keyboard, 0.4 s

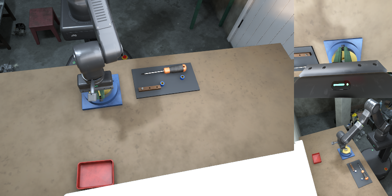R -141 678 369, 0 100 0, -98 0 -18, 7. Base. Camera 750, 5 88 47, 100 -6 0

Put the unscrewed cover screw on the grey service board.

> q52 x7
